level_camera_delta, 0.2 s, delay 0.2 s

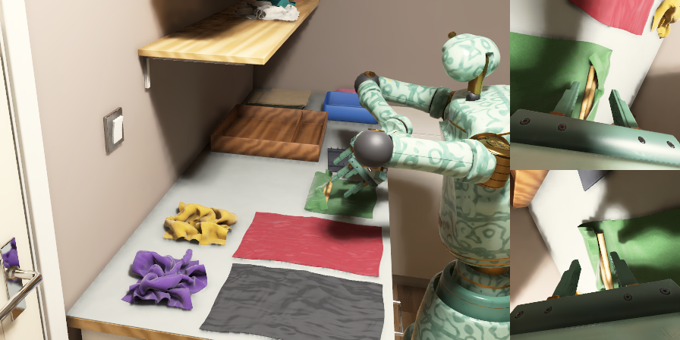R 301 675 1617, -70 70 17, 68 72 -17, 50. L 275 677 1477, -69 71 16, -69 -71 17, 50. Base. Camera 740, 1 39 92, 100 -3 0

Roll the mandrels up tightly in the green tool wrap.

R497498501499500496500 L497498501499500496500 B500500500
